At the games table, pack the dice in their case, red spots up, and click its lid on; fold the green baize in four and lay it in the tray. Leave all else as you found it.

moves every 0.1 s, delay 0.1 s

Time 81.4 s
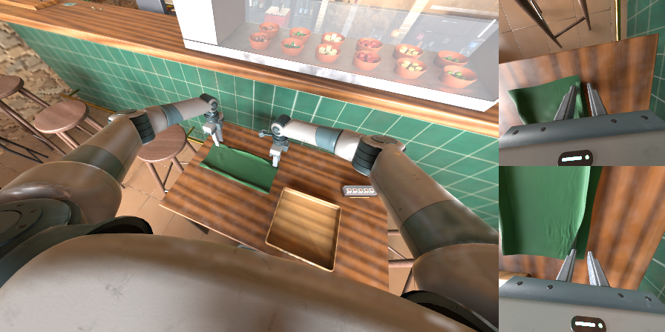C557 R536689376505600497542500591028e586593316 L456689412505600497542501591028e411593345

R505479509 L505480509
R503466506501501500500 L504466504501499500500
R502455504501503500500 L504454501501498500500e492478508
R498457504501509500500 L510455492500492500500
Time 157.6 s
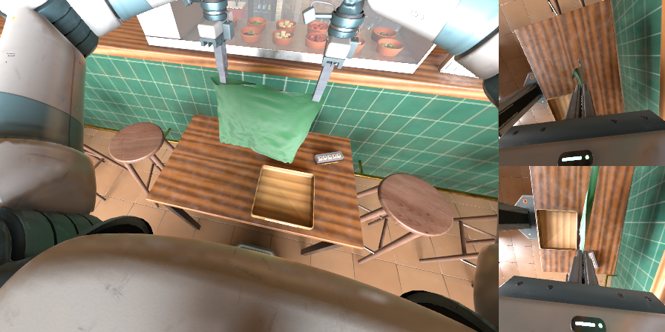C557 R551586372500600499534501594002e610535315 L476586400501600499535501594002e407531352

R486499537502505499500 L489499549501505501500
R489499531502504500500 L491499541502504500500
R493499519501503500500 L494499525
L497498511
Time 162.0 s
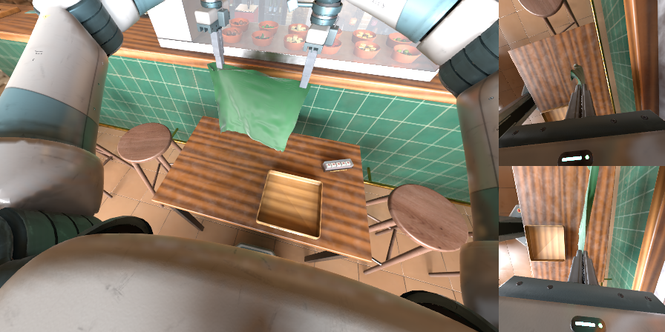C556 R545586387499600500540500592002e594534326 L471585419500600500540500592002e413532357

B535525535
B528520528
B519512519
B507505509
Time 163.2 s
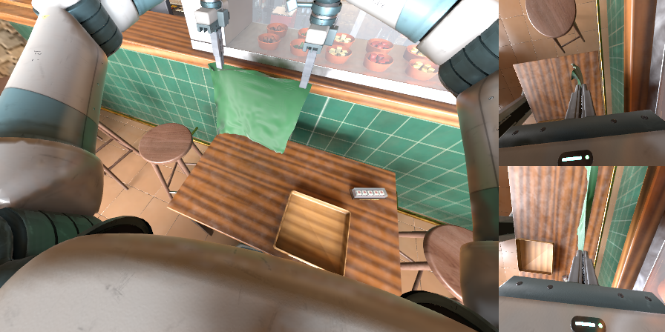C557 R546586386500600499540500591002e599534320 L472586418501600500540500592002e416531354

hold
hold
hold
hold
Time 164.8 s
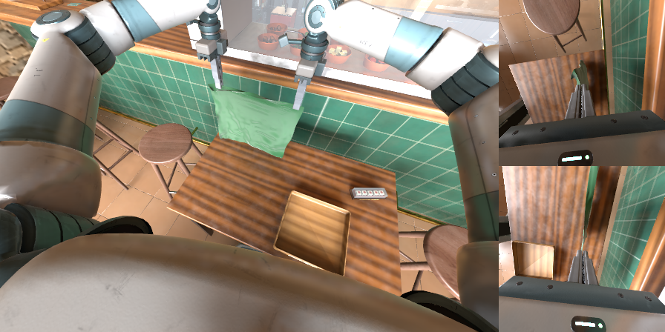C557 R541606375500600500540500591002e605547318 L467606408500600500540500592002e400543350

R480544449 L479545449
R480545449 L479545449
R480546449 L479545449
R480545449 L479545449
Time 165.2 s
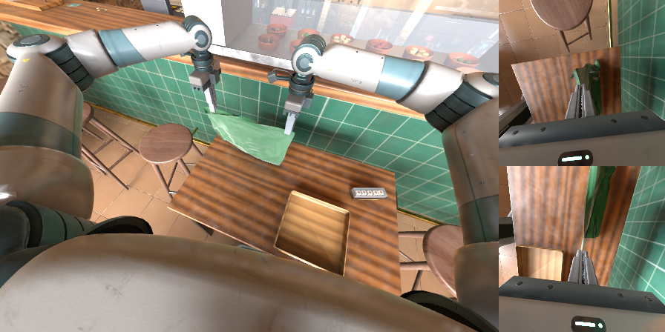C557 R534622359500600500540500591002e608557317 L460622392500600501540499592002e386551344

R480545449 L479545449e471519480
R480545449 L479544449
R480545449 L479544449
R480545449 L479545449
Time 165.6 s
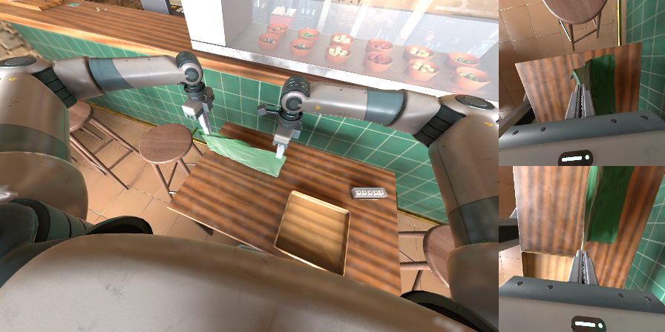C557 R526638343500600500540500591002e607568316 L453638375500600500540499592002e376558337

R480545449 L479545449
R480545449 L479545449
R480545449 L479544449
R480544449 L479545449e483516479
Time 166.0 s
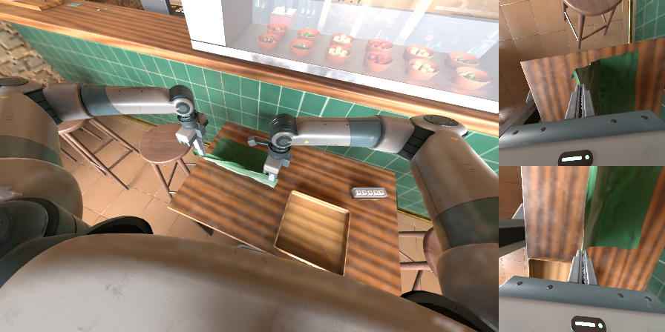C557 R519653326500600500540500591002e602581315 L445653359500600500540500592002e367565329

R480544449 L479545450e484516479
R480545449 L479545450
R481545450 L479544451
R481544453 L480543453
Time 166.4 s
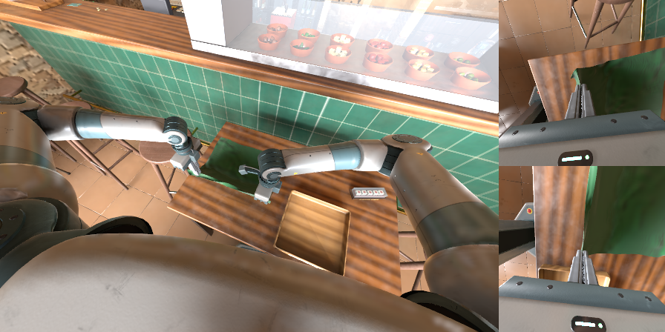C557 R512669310500600500540500591002e595596312 L438669342500600500540500592002e361570321

R485539461e481533488 L484539461
R489535471e486526489 L488534471
R494530481e491520490 L492529481
R496526487e494517491 L495526487
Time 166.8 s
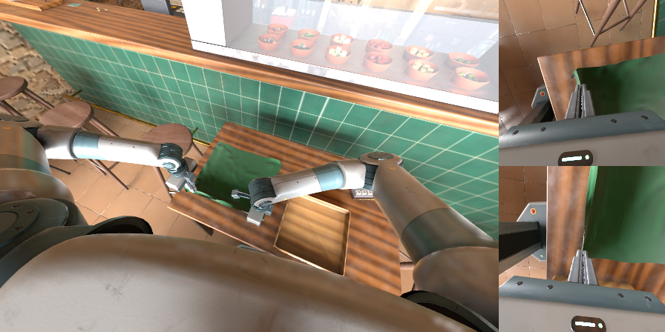C557 R507683298500600500540500591002e590606308 L433683330501600500540500592002e359576317

R498517492e496511494 L497517492
R500508496e498505498 L499508496
hold
hold
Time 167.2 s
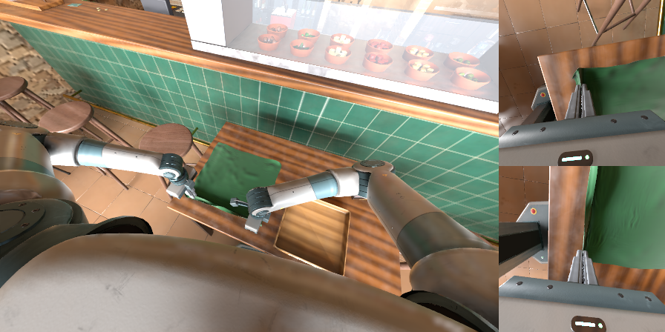C557 R506688295500600500540500591002e589609307 L432688328501600500540500592002e359578316

hold
hold
R501500499500500500514 L500499499500500501514
hold
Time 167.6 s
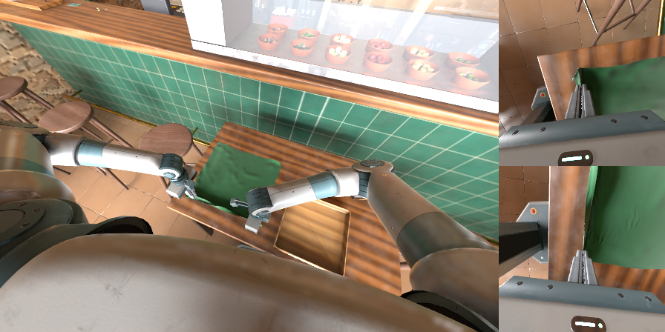C557 R506688295500600500540500591016e589609307 L432688328500600500540500592016e359578316

hold
hold
R499500496500500500512 L499500496500500500512
R496502490 L497501490
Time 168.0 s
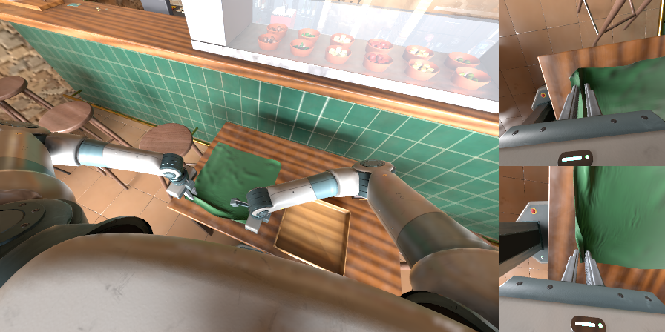C557 R506688295500600500540500591028e589609307 L432688328500600500540500592028e360578316

R494503484 L494502484
R493502481 L493501480
R493500480 L493500480
R493499480 L493499480
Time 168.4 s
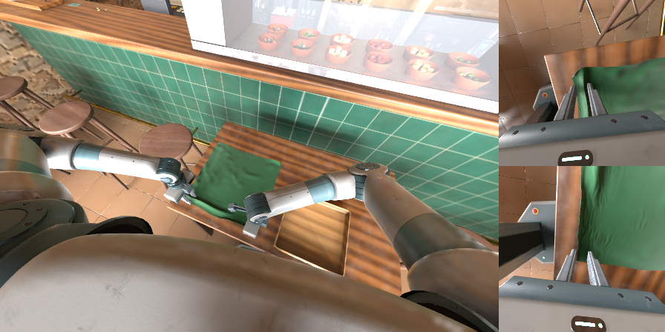C557 R503689289500600500540500591028e586612305 L429689322500600500540500592028e357578313

R493499482 L494498482
R494498483 L494498483
R495492486500500500519 L495492486500500500519
R497482490 L497482490
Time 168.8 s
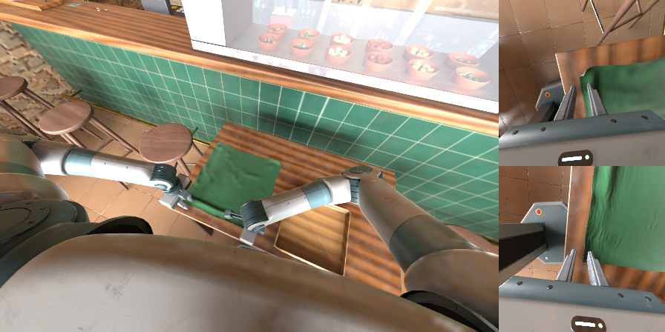C557 R501688284500600500540500591043e583615304 L427688317500600500540500592028e355577310

R499474497 L498473497501500499500
R502470503501499498500 L497469503501500498500
R506477510501499496500 L496476510501499497500
R509489516501499495500 L495489517501499496500
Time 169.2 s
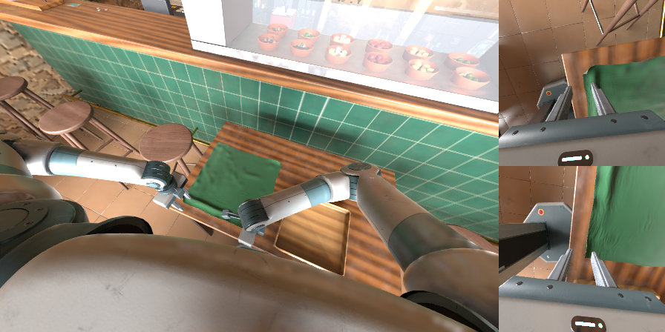C557 R501680285502600500540499592047e581611308 L426679317502600501540499592047e351572306

R509499516501499495500 L495499518501499496500
L497502512500499497500
R503501504
hold
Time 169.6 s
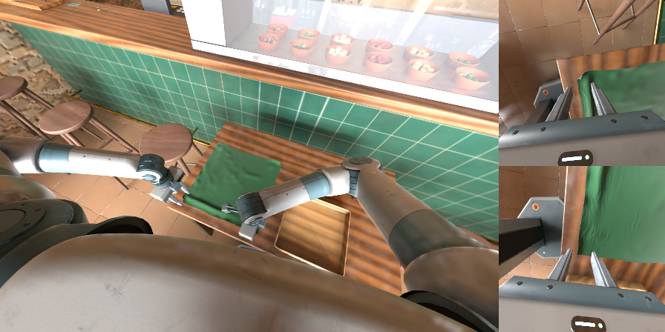C557 R503679289506600501539497592047e581609309 L424679322506600501539497592047e349569304

hold
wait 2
R501500499 L501499499
L502499498
R502500499
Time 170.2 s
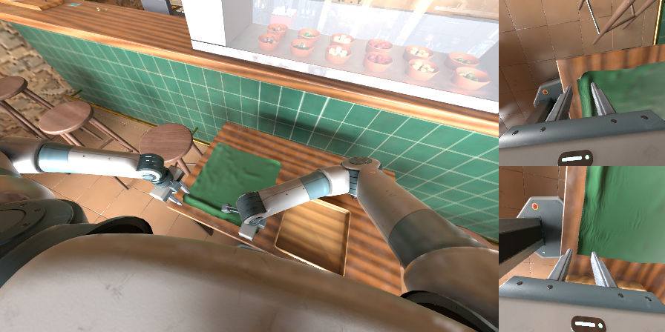C557 R504680289506600501539496592047e581609309 L425679322506600501539497592047e349569304

hold
R501500499
hold
hold
R499507502 L500507502
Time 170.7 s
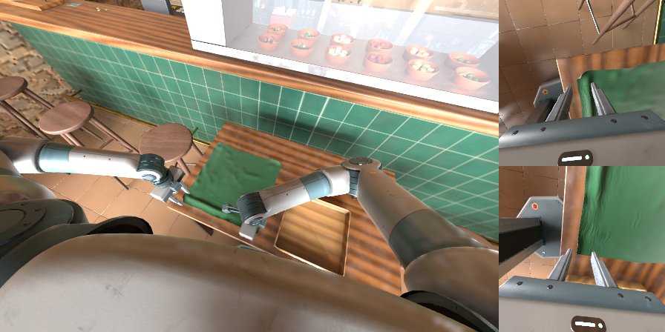C557 R504680289506600501539496592047e581609309 L425679322506600501539497592047e349570305

R498515505500499500500e499500500 L499515504
R498522506 L499523505
R498525505 L500526504500499500500
R499523502 L500524502e508510509
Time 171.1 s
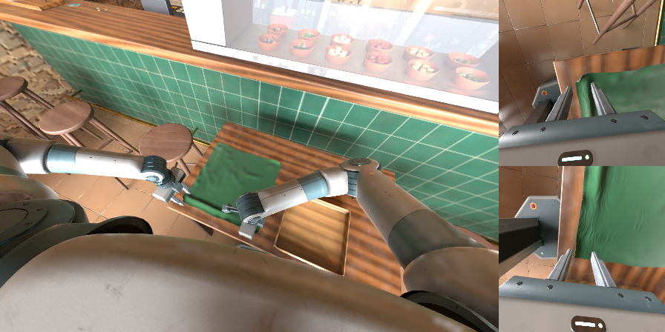C557 R503688291507600501538497592047e581610308 L424688324506600500538497592047e351573306

R500519501 L501518500
R501511501 L501510501
R503505502500500500489 L502504502501500500489
R504504504 L503503505
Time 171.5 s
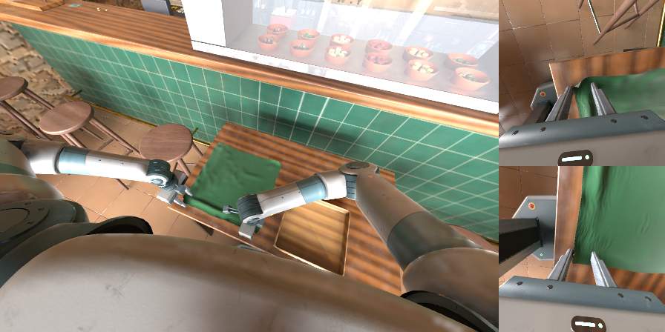C556 R502691292506600500538498593037e581612308 L424691325505600501538497592036e353575309

R506504510501501499487 L504503509501500499480
R506504512 L505503510
R506504510501500500490 L505503510500500500490
R506504510 L505503509
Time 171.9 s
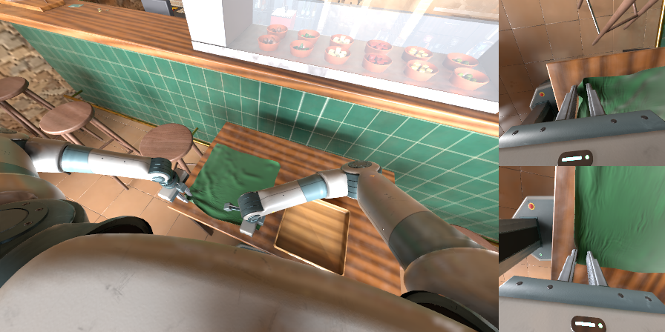C556 R503691294506600501538497592014e582611308 L425691327506600501538497593014e354575311

R506504507500500499493 L503503507500500500493
R505504505500501499493 L502503505500500500493
R504504503
hold
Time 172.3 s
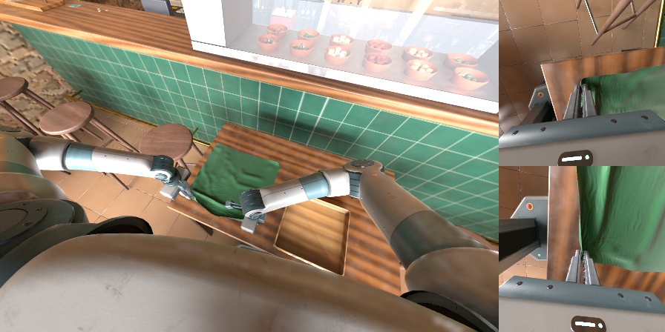C556 R504691296505600501538497592006e583610309 L426691329505600501538497593006e355576312

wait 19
R502504500500500499500
hold
hold
hold
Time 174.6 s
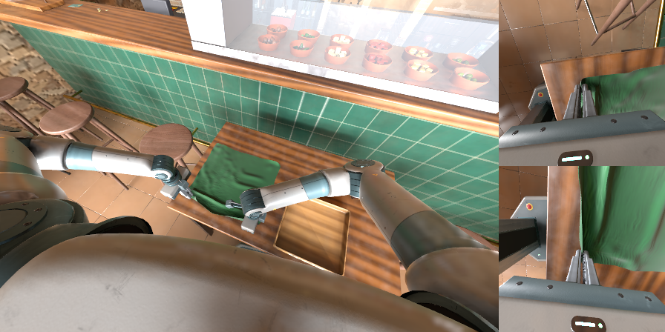C556 R504691296505600501538497592005e583610309 L426691329505600501538497593006e355575312

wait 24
R503503500 L500502500
R503500501 L500500500
R503493502 L501492502
R504484504 L502483504
R506473511500500500495 L505472511500500500495
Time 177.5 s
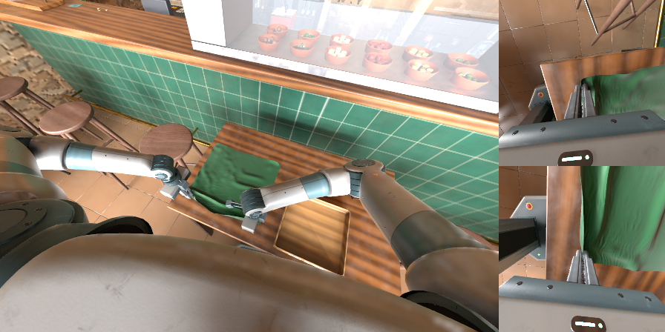C557 R505690296506600501538497592003e584609309 L427689329505600501538497593004e355574311

R509466516 L508466517
R510466520 L510466520
R509471518 L510471518
R506482512 L506481512
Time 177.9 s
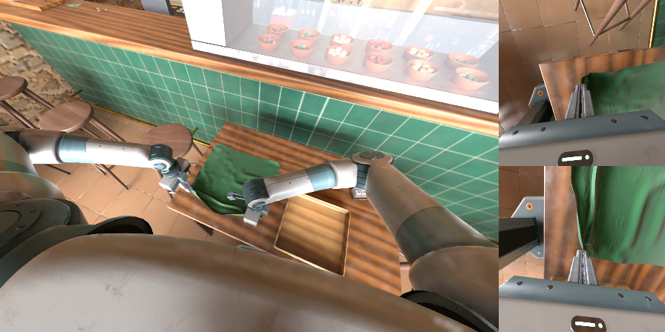C557 R507679302506600501538497592002e588601312 L429679335505600501538497593002e354570312

R503491505
hold
hold
L501499499
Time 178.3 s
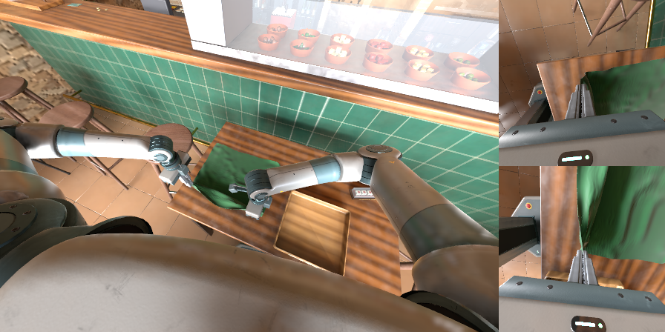C557 R508676304506600501538497592002e588599313 L430676337505600501538497593002e354569313

hold
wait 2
L501499500
hold
hold
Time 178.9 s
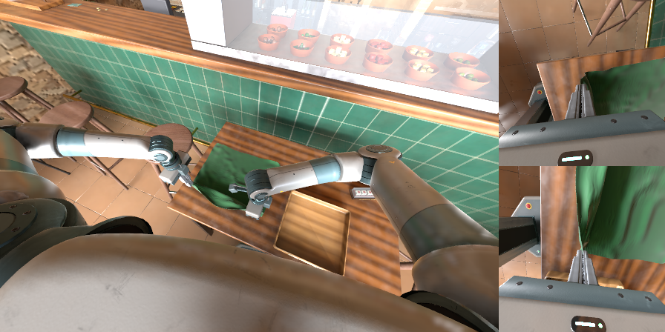C557 R508676304506600501538497592002e588599313 L430676337505600501538497593002e355570313

R504492506 L504492506
R507482515 L507482515
R513468529499500500500 L512468528e508488515
R517459539 L516459539e512484521
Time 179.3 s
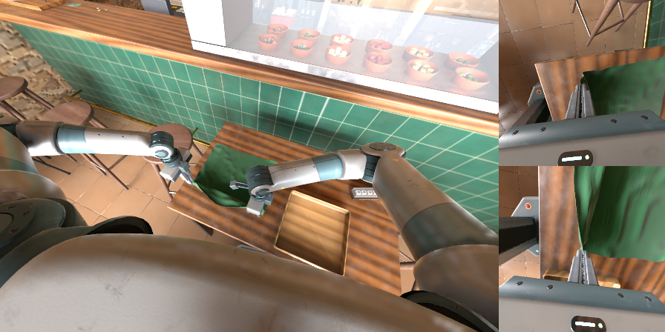C557 R511669311506600500538498592002e591595314 L433669344506600501538497593002e356568315

R520455547 L520454548499500500500
R522458552 L522457552
R524472556 L523472556
R525490558499500500500 L524490558
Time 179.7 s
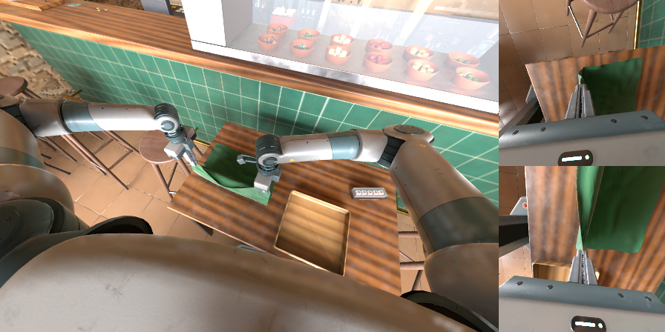C557 R517657326506600499538498592002e598582317 L439657359506600499538498593002e362563324

R525511557 L524511557500500501500
R523527554 L523527554e542514535
R522538550 L522538550500500501500
R521543546501500501500 L520542547
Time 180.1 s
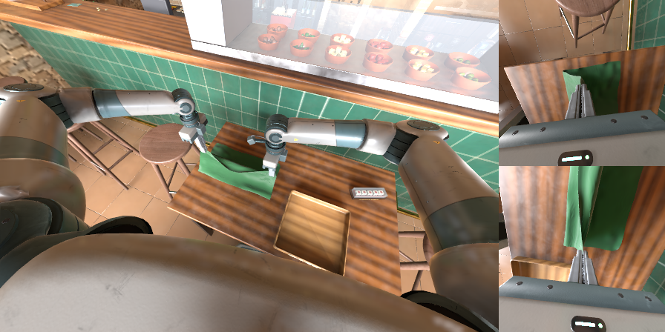C557 R526665347506600497538500592002e599582316 L448665380505600498538500593002e376567336

R518542540 L517542540
R516541534 L514540534
R512538526 L511538526
R509536519 L509535520
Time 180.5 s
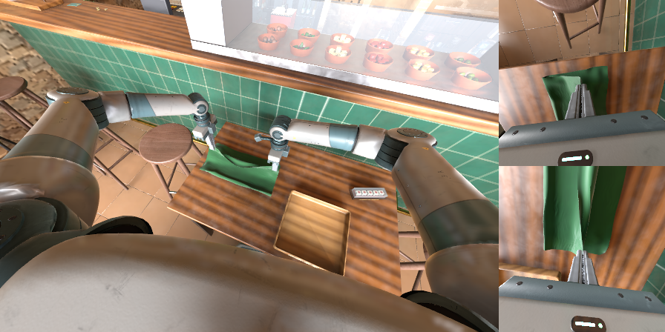C557 R531679359505600498538500592002e597587315 L452679392505600498538500592002e389575342

R507532514 L507532514
R505527510500500500500 L505528510
R503518506 L503518506
hold
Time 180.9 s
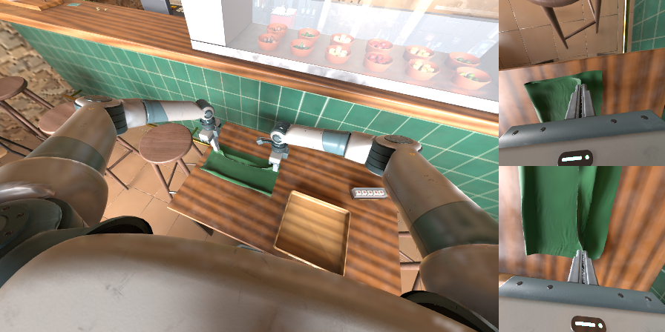C557 R533688363505600497538501592002e593592314 L454688396505600498538500593002e396582343

L501502500
hold
hold
hold
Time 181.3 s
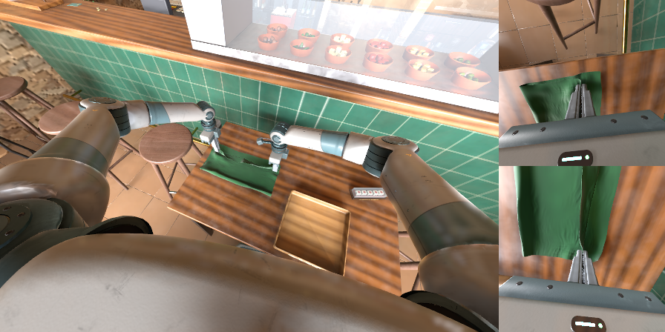C557 R533688363505600498538500592002e593593314 L454688396505600499538500593002e397582344

hold
hold
L500498499
hold
hold
L501498499
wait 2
R502501498500500500514 L501498499500500500514
hold
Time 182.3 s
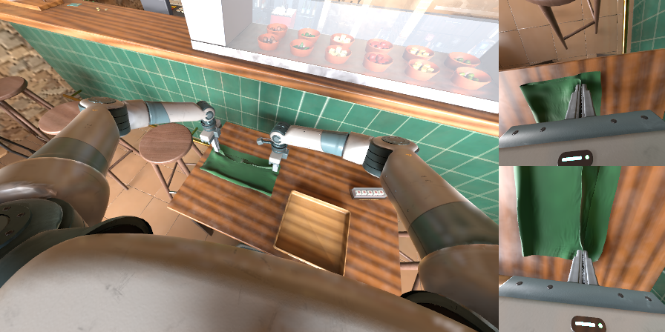C557 R533688363505600498538500592002e593593314 L454688396505600499538500593002e397582344

hold
R501500498 L500499499
hold
hold
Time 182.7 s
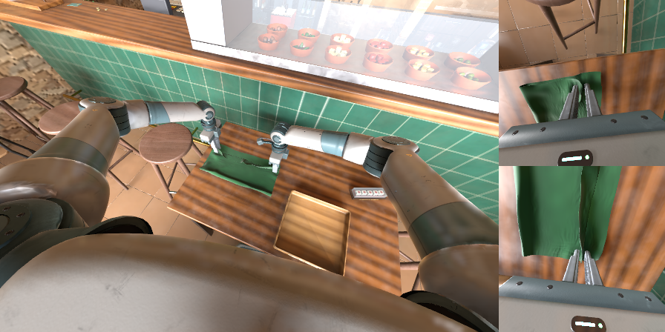C557 R533689363505600498538500592016e593593314 L454688396505600498538500593016e396582344

R502500503501500500512 L502500502500500500512
R504501509 L505501508
R507502515 L508502515
R509501519500500500500 L509501519e525503510
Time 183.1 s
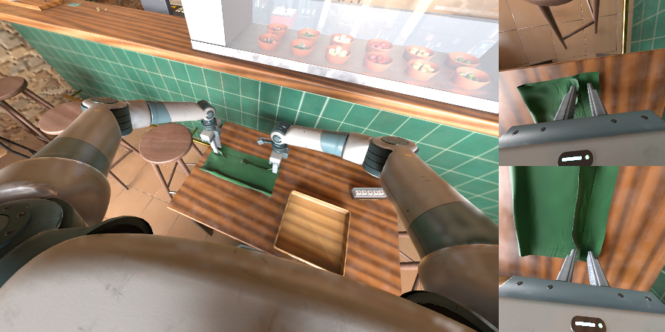C557 R535689366505600498538500592028e592593314 L456689400505600498538500593028e399583345

R509500520 L509500520
R508499520 L508498519
R508498518 L508498518
R508497516 L507497516
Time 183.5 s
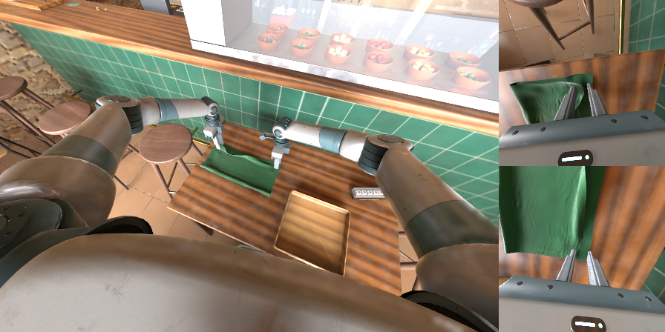C557 R537689372505600498538500592028e589592316 L458689406505600498538500593028e406583347

R507491513500500500525 L507490513500501500525
R505480509 L505479509
R502466506500501500500 L504466505500500500500
R500454504501503500500 L503455501500497500500
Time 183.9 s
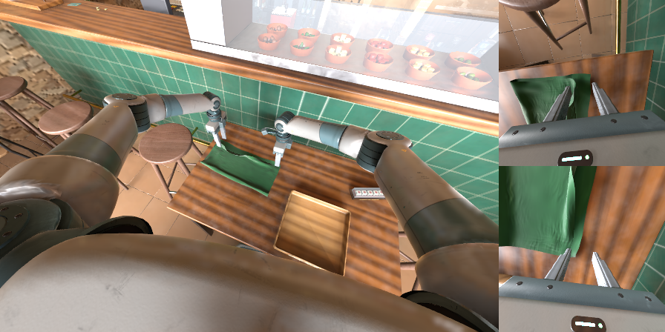C557 R539684376505600497538501592053e589589317 L460684410505600498539500592053e409581349

R493456502501509500500 L504456492500492500500e487475503
R484469500501518500500 L506468478500485500500
R472484498500529500500 L509483463500477501500
R461494496500539500500 L511493450499469500500
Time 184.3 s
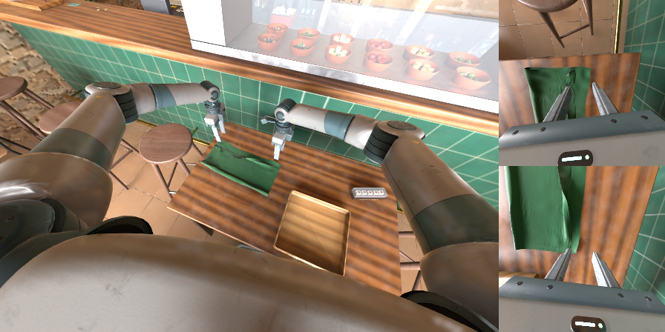C557 R534672378504600498555500584053e588583319 L461672405505600499524500597053e401574349

R455497496500545500500 L513498442499464500500
R453499494500548499500 L513499438498461499500
R452499494501549499500 L514499437498461499500
R453500494501549499500 L514499438498461499500e485506490
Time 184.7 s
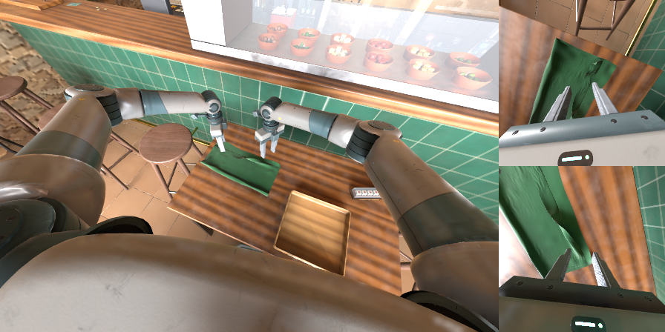C557 R518672376503600495590499543053e577586322 L466672385506600501481501598053e393574344

R453500495501549499500 L514499438498461499500e488507491
R453499495500549499500 L513500438498461500500
R453500495500547499500 L513500439498461499500
R456499495500545498500 L512499442498463499500
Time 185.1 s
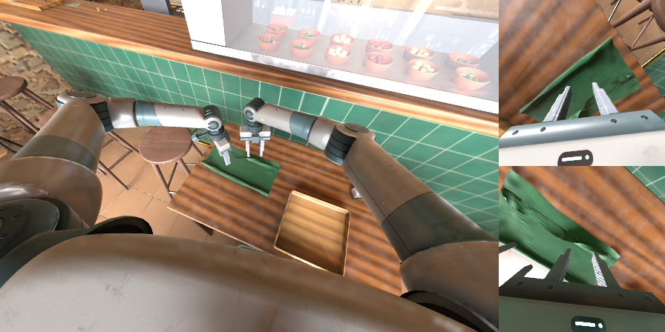C557 R502673375502600494599498486053e562589322 L470672364506600502439502579053e389578341

R462499496500539498500 L511499450498468499500
R471499496500530499500 L509499461498476499500
R482499497500520499500 L507499475499484499500
R492499498 L504500487
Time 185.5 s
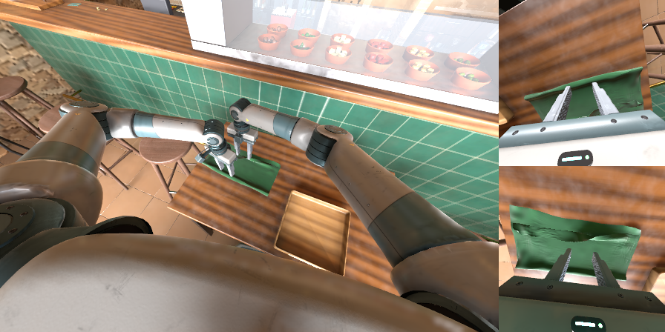C557 R491673375501600493586495449053e552590322 L473672350506600502417504556053e388583339

hold
hold
hold
hold
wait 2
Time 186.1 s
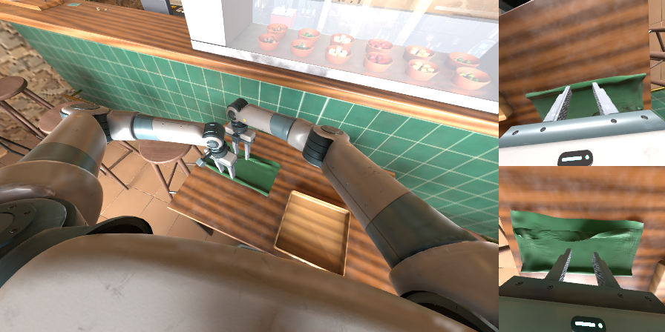C557 R490673375501600493585495447053e551590322 L473672349507600502416505554053e387583338

R502498498 L501499498
hold
hold
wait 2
B503502503
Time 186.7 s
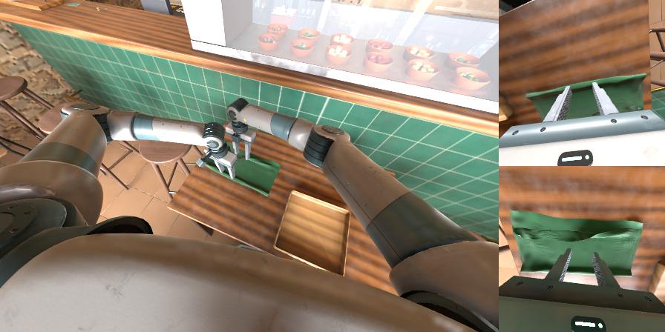C557 R490672374501600493585495447053e551590322 L473672349507600502416505554053e387583338

B512508513
B525516527
B535523538
B539526542
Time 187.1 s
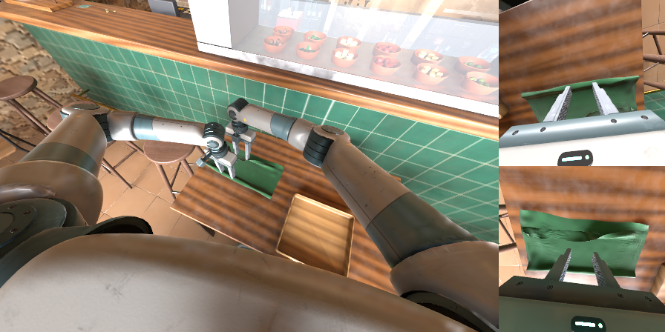C556 R489672376501600493585496447053e550590324 L473672350506600503416504554053e386583340

B538525541
B531521534
B520513522
R504495494501500501500
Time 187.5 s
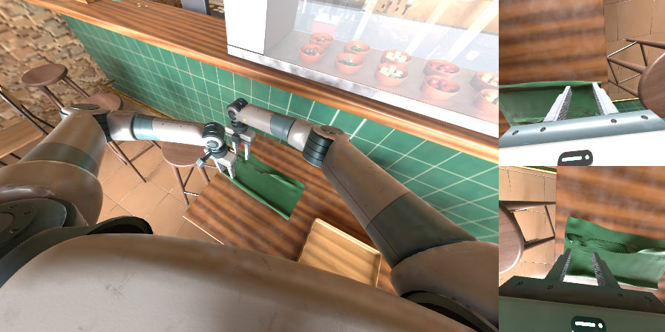C557 R491673373502600492585494447053e553590320 L474673347507600502416505554053e389583336

hold
hold
hold
hold
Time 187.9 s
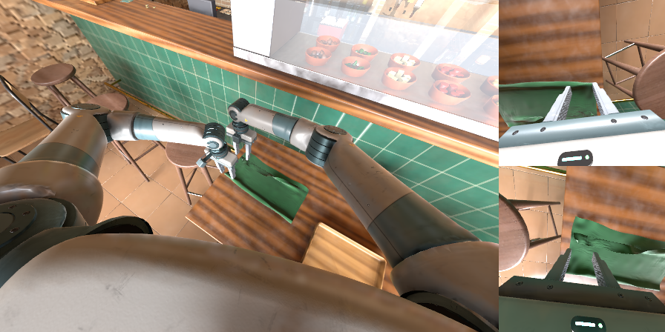C556 R490672375501600493585496447053e551590323 L473671349507600503416504554053e387583339

hold
hold
hold
hold
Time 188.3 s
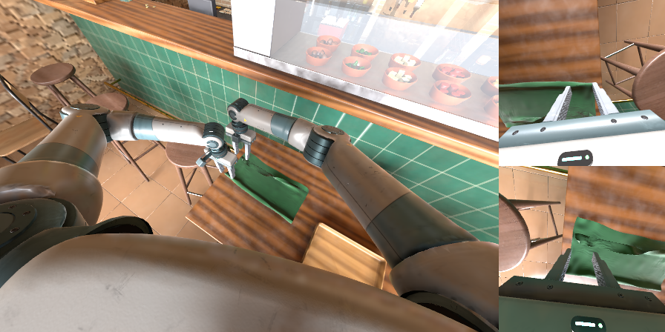C557 R490672374501600493585495447053e552590322 L473672348507600502416505554053e388583338

hold
hold
hold
R507501491501501500540 L495499490
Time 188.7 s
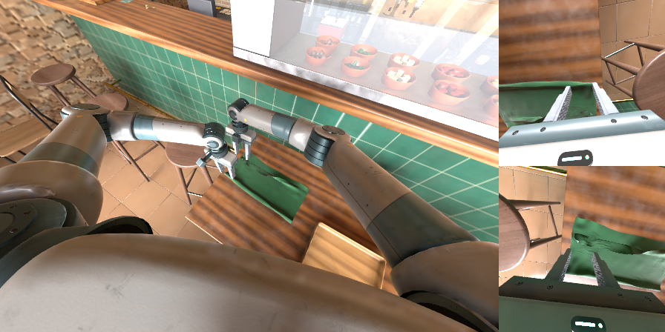C557 R490672375501600493585496447053e552590322 L473672349507600502416505554053e387583338

R515504482502503500540 L490499481
R525508470504505500540 L486499474
R529510464505507501528 L486498475
R528516465504506501500 L490498482
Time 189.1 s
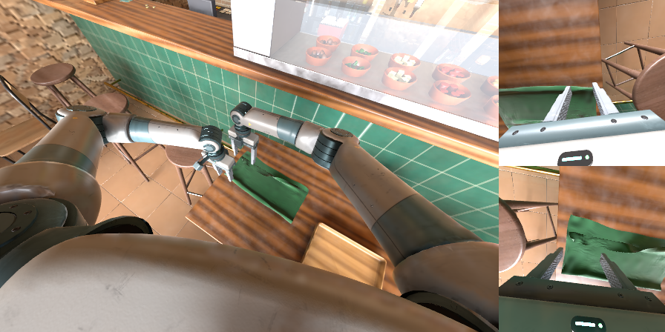C557 R495674368501600496582497444107e565594320 L470672343507600502416505554053e383584335

R522523471503505501500 L495499490
R514529482501503500500
R507532490
R503528496
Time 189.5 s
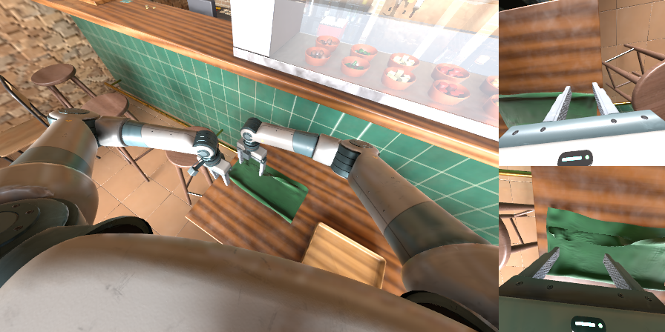C557 R502684360500600500579500439111e573601316 L467672340507600502416505554053e381584334

R501522498
R503512502
R505505505
R507501507
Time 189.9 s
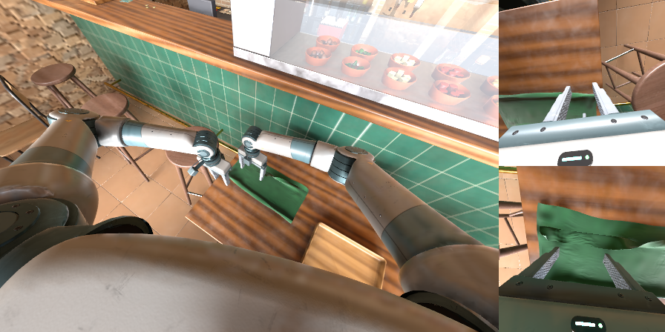C557 R503690360500600500579500439111e572603314 L468672340507600502416505554053e381584334

R506499507
R506497506
R504494504 L500499499
R504492503
